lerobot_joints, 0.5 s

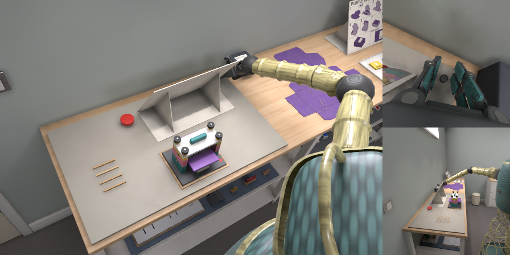R joints 98 68 54 72 -78 -18 0, 893 -730 46, 71 1 -70, 2 -100 0, 33. Torso joints 724. Base. Camera 130 248 1097, 43 -46 -78, -65 -76 10
{"j1.pos": 97.8, "j2.pos": 67.7, "j3.pos": 53.7, "j4.pos": 72.2, "j5.pos": -78.0, "j6.pos": -18.2, "j7.pos": -0.1, "grip.pos": 30, "t1.pos": 724.3, "forward.pos": 0.0, "left.pos": 0.0, "turn_left.pos": 0.0}

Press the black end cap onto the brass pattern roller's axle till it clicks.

{"j1.pos": 97.3, "j2.pos": 67.7, "j3.pos": 54.2, "j4.pos": 71.9, "j5.pos": -77.1, "j6.pos": -18.2, "j7.pos": -1.1, "grip.pos": 7, "t1.pos": 724.3, "forward.pos": 0.0, "left.pos": 0.0, "turn_left.pos": 0.0}
